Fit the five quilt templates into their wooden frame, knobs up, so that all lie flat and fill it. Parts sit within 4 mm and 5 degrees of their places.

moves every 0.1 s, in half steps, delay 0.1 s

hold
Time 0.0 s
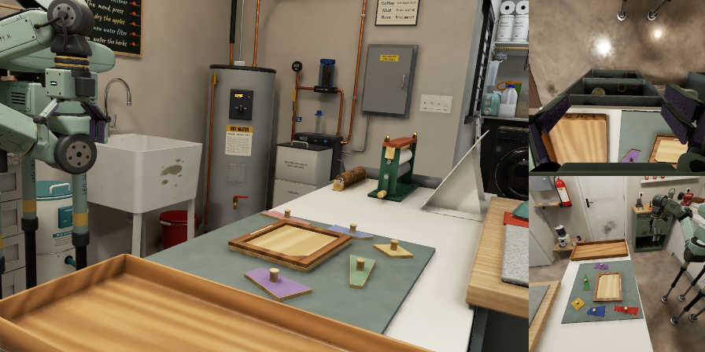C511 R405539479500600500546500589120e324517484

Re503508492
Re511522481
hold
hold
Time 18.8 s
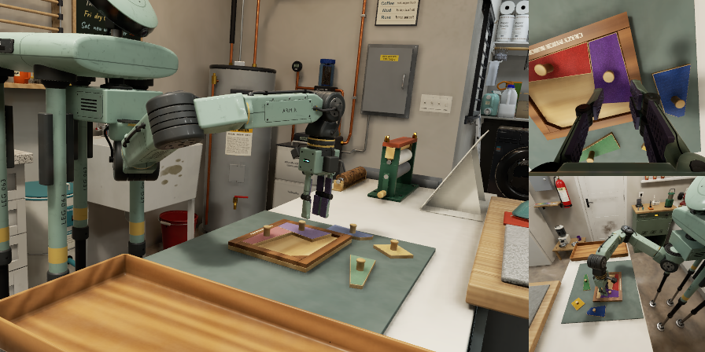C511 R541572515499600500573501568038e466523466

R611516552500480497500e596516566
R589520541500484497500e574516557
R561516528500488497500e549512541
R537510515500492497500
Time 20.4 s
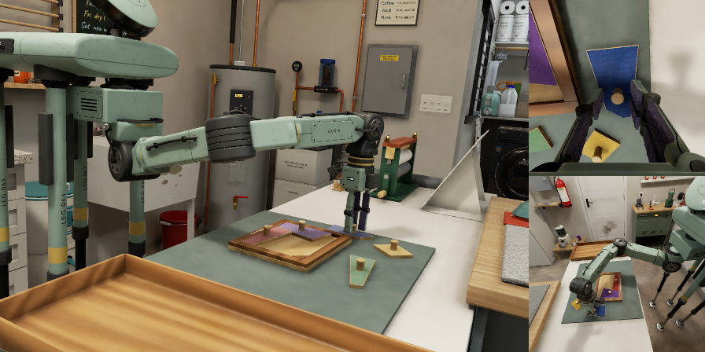C511 R562583525500600500563500578038e485530478

hold
R500500500500500500462
hold
hold
hold
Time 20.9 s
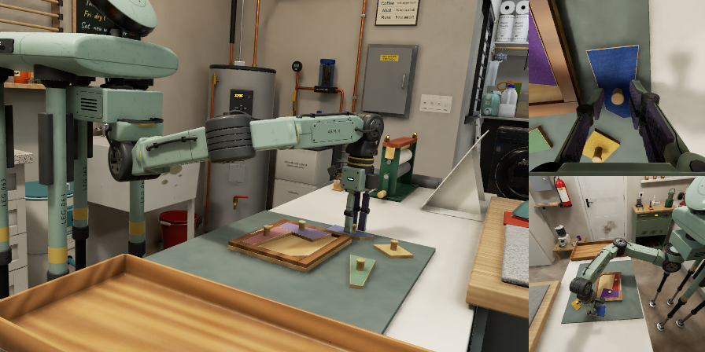C511 R562583525500600500563500578030e485530478

hold
hold
hold
hold
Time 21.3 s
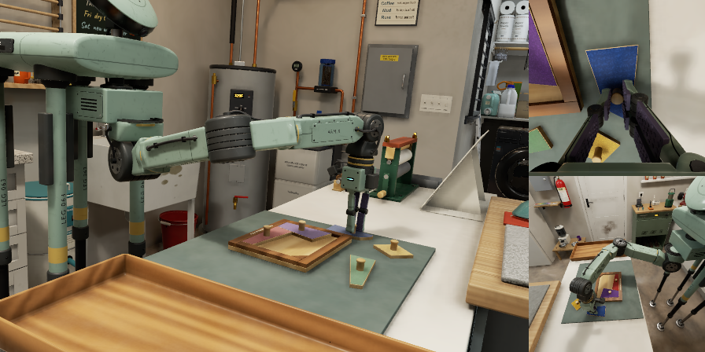C511 R562583525500600500563500578015e485530478

R500494500
R500482500
R498462496e495480504
R492442491e488468503
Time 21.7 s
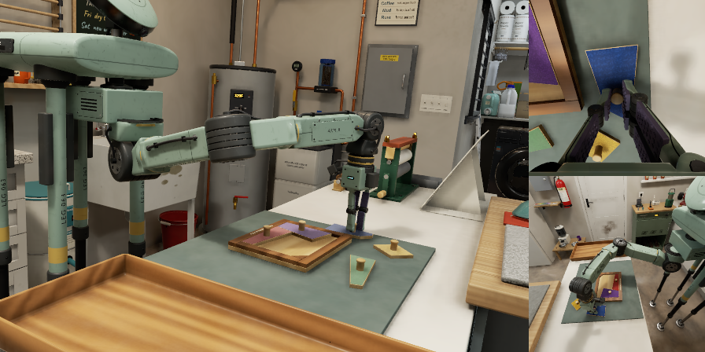C511 R562581525500600500563500578015e484528479

R476438475500502500500e476468489
R454448454500504500500e453474466
R436468432502506501500e432482447
R425486420502506501500e416492438
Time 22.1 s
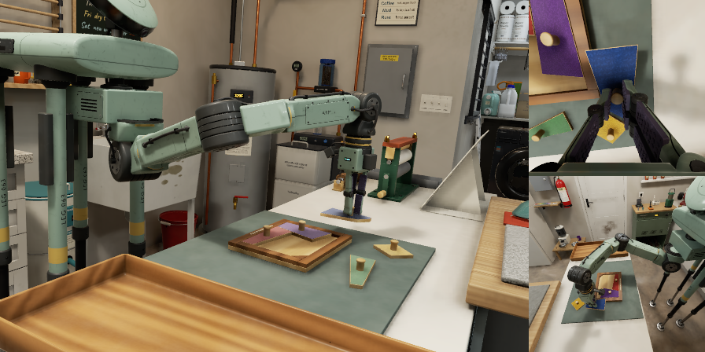C511 R555569518501600500564500577015e474522472

R420498413500506503500e409498438
R417502411500506503500e404502441
R414500411500508503500e401502449
R414502411499508502500
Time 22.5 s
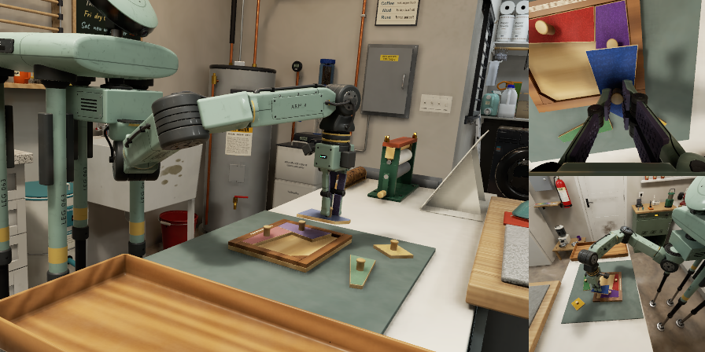C511 R538568499500600500568500574015e454522460

R420504416499506502500
R427512424500506503500
R442524440e429516478
R464536461500502500500
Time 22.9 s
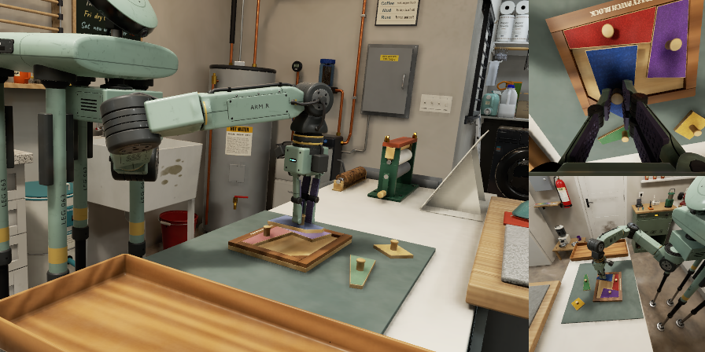C511 R521570482500600500571500570015e436526453

R483538480500502500500
R493530492
R498516499
hold
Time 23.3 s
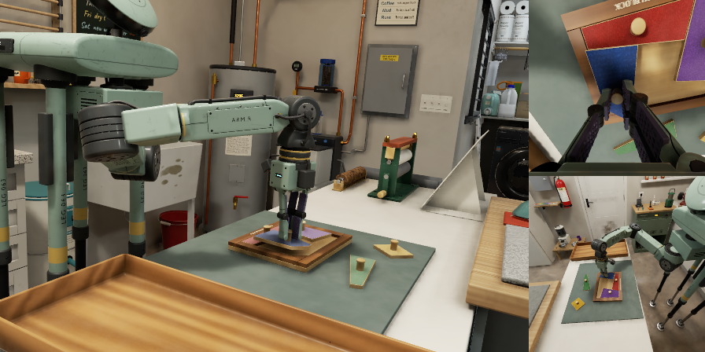C511 R518577479500600500572500569015e432529452

hold
hold
R501504498
R501506498
R501512498
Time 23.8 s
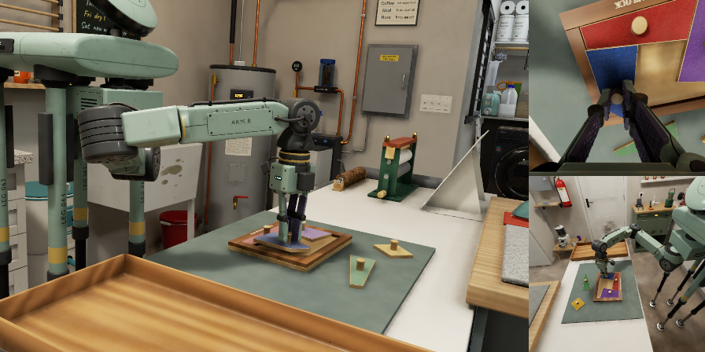C511 R518577478500600500572500569015e432530452

R500514500500502500500
R498514499
R497510498
hold
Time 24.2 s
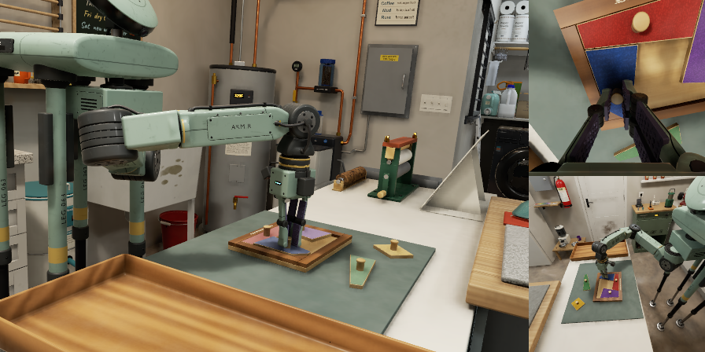C511 R518580478500600500573500569015e432531451

R498502499
hold
hold
R500502500499500502523
hold
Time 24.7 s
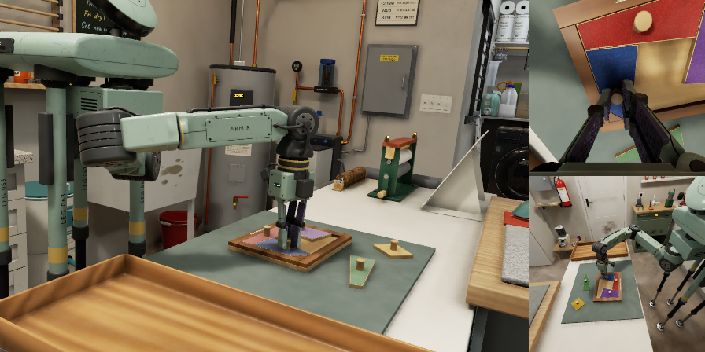C511 R518580478500600500573500569015e432531451

R500500500500500500500
hold
hold
R500500500
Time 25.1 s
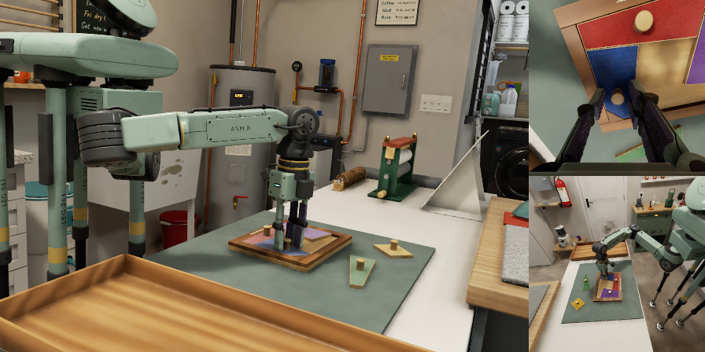C511 R517581478500600500573500569038e432531451

R500494500
R500484500
R504472498e501482506
R514462495500498500500e513476510
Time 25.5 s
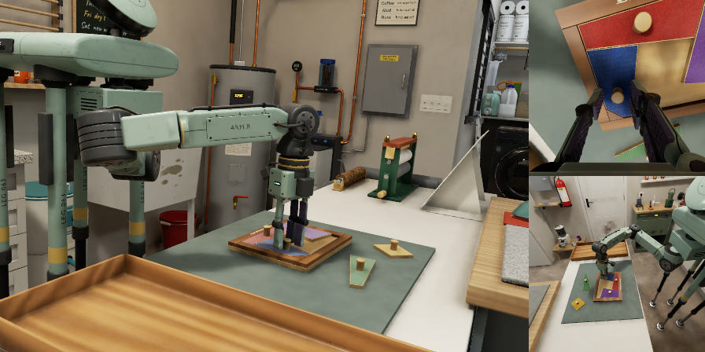C511 R518578478500600500573500569038e432529452

R534466488500496500500
R562482476500494500500
R585496466500492500500
R601500461500488500500e589504524
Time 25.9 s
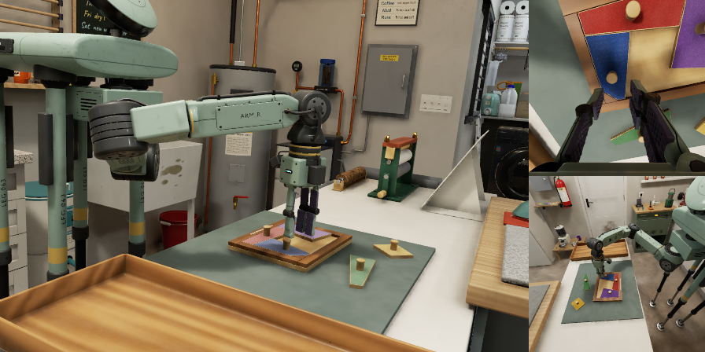C511 R527572474500600500570500571038e443528454

R603506462498488499500e590506529
R600516462498490499500e588512533
R583522469498492499500
R559516477498494499500
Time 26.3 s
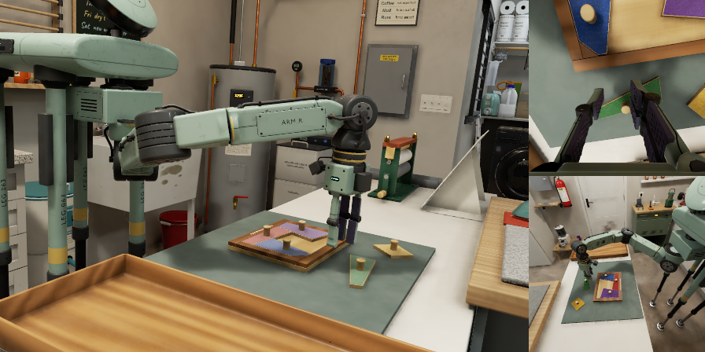C511 R548575466499600501565500576038e462531461

R531508488497496498500
hold
R501502498
hold
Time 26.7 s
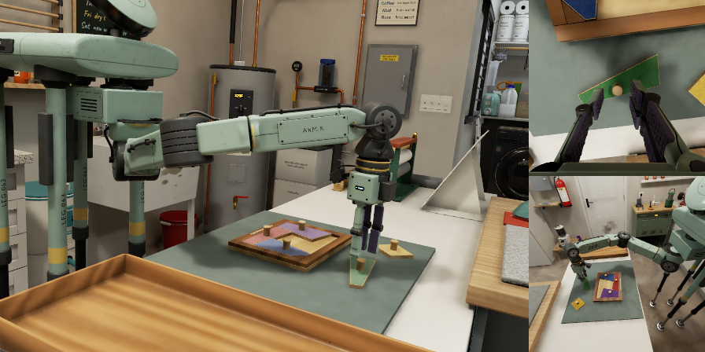C511 R554576464499600500563500578038e465532462

hold
R502508501
R502518501
R502528501
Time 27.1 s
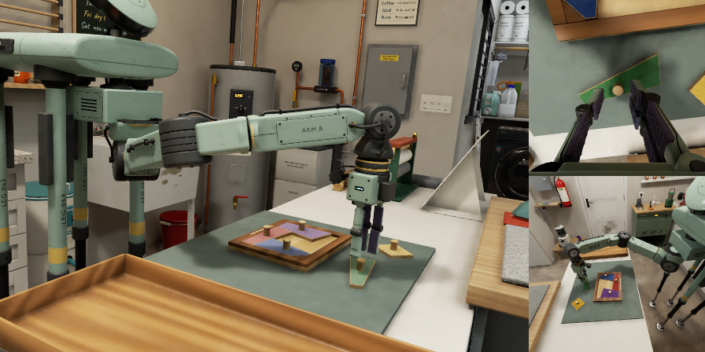C511 R554577464500600500563500578038e465533462

R501530498
R500524500
R500516500
R500508500
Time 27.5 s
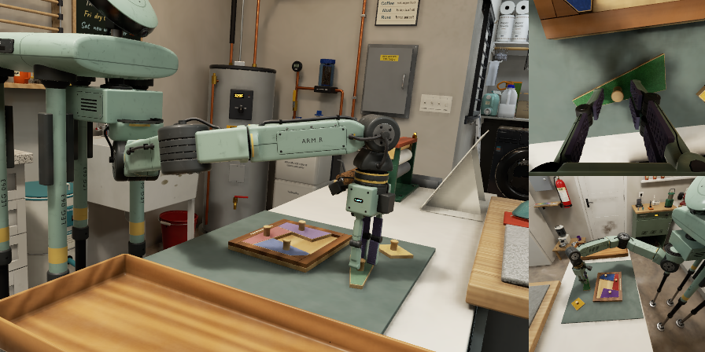C511 R554583464500600500563500578038e465535461

hold
hold
hold
R500498500500500500462
hold
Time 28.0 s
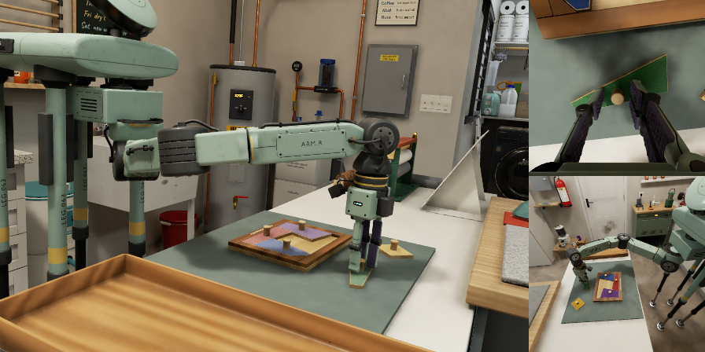C511 R554583464500600500563500578038e465536461

hold
hold
hold
hold
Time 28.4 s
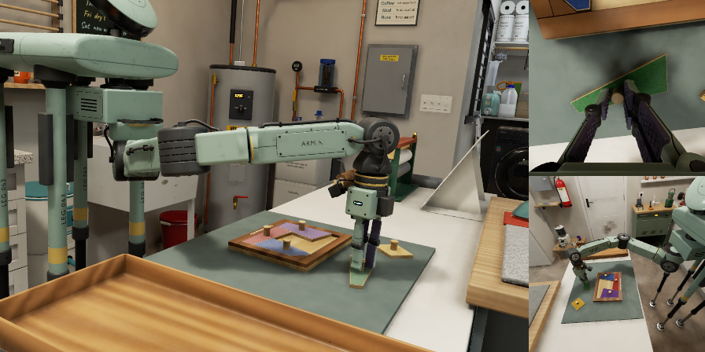C511 R554583464500600500563500578016e465535461

hold
hold
R500494500
R500482500e499484504
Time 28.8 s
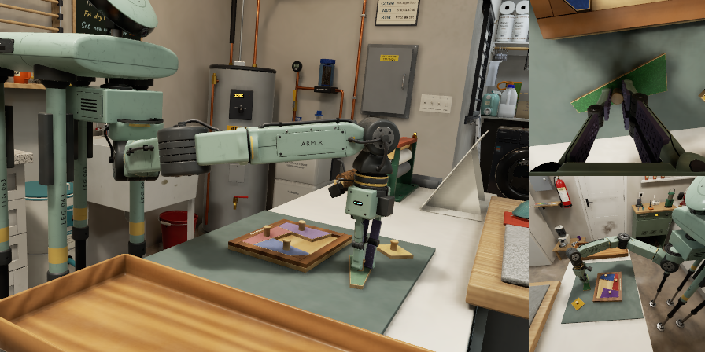C511 R554583464500600500563500578015e465535461

R499462502500496500500
R498440503500490500500
R496434509500478500500
R493448517500458500500
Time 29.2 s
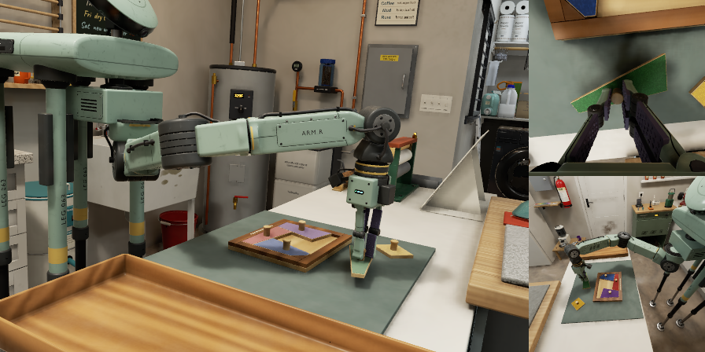C511 R554574464500600500559500581015e465530463

R488472523500440500500e493486500
R484488528502426501500e491494496
R482496531502418501500e489504492
R482502531502418501500e487510490
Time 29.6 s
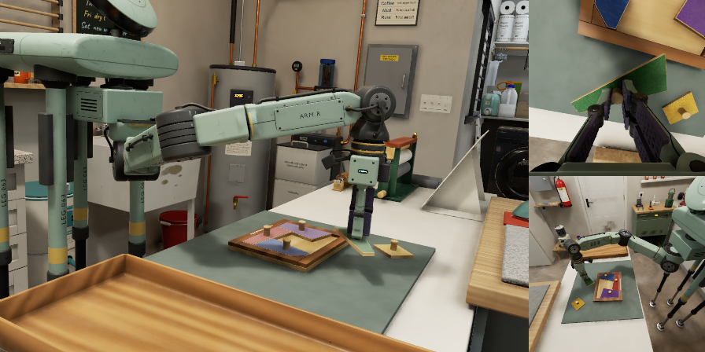C511 R551568470500600500516500599015e463529462

R483502530500418500500e493508492
R483500533500416500500e490508493
R483500533502418501500e492506494
R482500531502416501500e490490497
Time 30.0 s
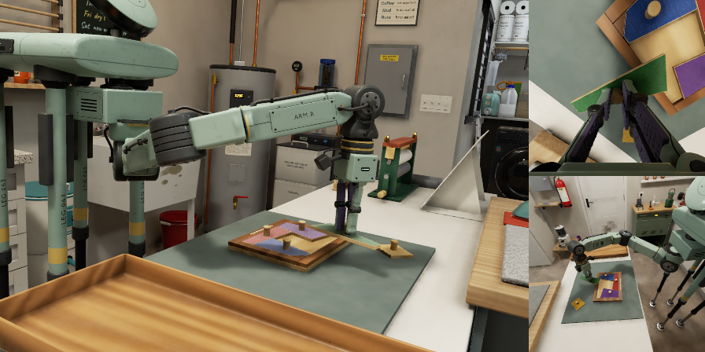C511 R547568477500600499456501590015e461530460

R482500531502416501500e487486498
R482498531500416500500e492496497
R482498534500416500500e496508495
R482500531500418500500e496510495
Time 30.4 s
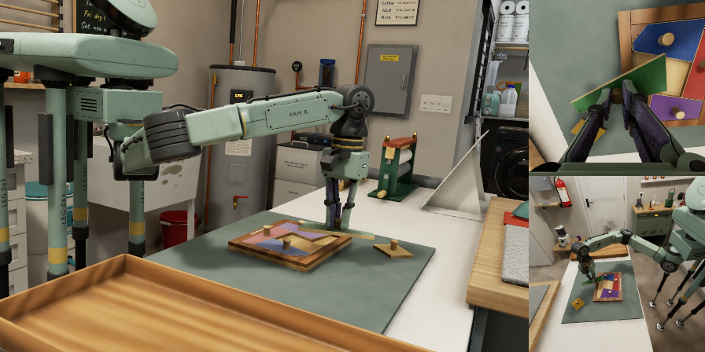C511 R543568483500600500412500548015e459529460

R483500530502418501500e490488500
R483500530502416501500e492486501
R483502530500420500500e497502498
R484510528500426500500e499516494
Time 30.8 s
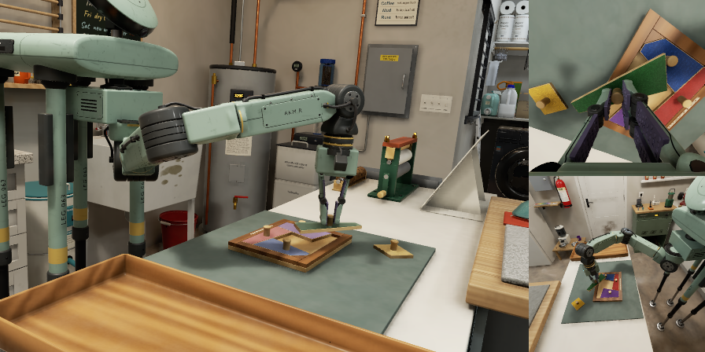C511 R540568490500600500401500489015e457529459

R488522523502442501500e502522494
R493536517502460501500e499526492
R496538509500478500500
R498530503500490500500
